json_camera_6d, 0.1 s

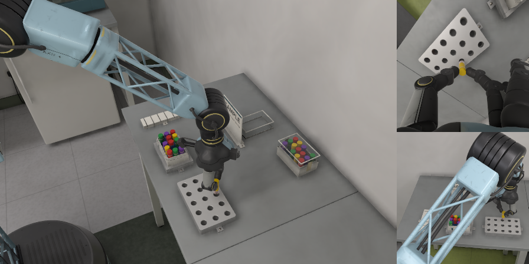R 51 140 1036, 8 69 72, 37 -69 62, 13, tips 0 -20 176, 30 110 169, 0 16 178, -30 110 169. Base. Camera 910, -5 -73 -68
{"arm": {"position": [0.051, 0.140, 1.036], "rotation": [-0.927, -0.214, 0.310, 0.368, -0.689, 0.624], "gripper": 0.013, "thumb": [0.000, -0.020, 0.176], "index": [0.030, 0.110, 0.169], "middle": [0.000, 0.016, 0.178], "ring": [-0.030, 0.110, 0.169]}, "base": [0.000, 0.000, 0.000]}

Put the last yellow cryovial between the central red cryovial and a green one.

{"arm": {"position": [0.041, 0.102, 1.015], "rotation": [-0.943, -0.183, 0.277, 0.323, -0.699, 0.638], "gripper": 0.001, "thumb": [0.000, -0.013, 0.173], "index": [0.030, 0.105, 0.172], "middle": [0.000, 0.005, 0.174], "ring": [-0.030, 0.105, 0.172]}, "base": [0.000, 0.000, 0.000]}
